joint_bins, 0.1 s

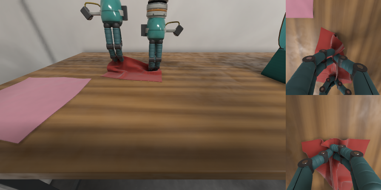R joints 99 37 -65 81 81 -93 -116, 547 -41 819, -2 0 -100, -100 0 2, 0, tips 0 -9 144, 12 0 145, -12 4 146. L joints 106 48 -72 90 -90 90 65, 538 85 859, -1 0 -100, 100 0 -1, 0, tips 0 8 146, 12 -5 147, -12 -5 147. Torso joints 397. Base. Head 0 35. Camera 186 0 940, 82 0 -57, 0 -100 0

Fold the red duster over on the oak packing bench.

130 129 129 130 129 126 130 0 128 128 128 128 128 128 128 128 128 128 128 128 128 128 129 128 0 128 128 128 128 128 128 128 128 128 128 128 128 128 128 128
